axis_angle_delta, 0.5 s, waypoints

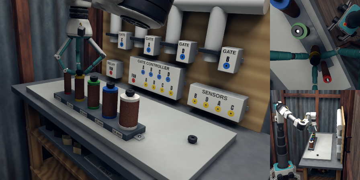R 425 -267 973, 0 0 -100, -8 100 0, 33, tips 0 -23 167, 20 11 167, -20 11 168. Base. Camera -221 -640 1196, 91 24 -32, 28 -96 7

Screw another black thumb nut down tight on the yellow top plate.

position: 0.0 0.0 0.0; rotation: 0.00 0.00 1.00 74.0; gripper: 3.3; thumb: 0.0 0.0 0.0; index: 0.0 0.0 0.0; middle: 0.0 0.0 0.0
base: 0.0 0.0 0.0
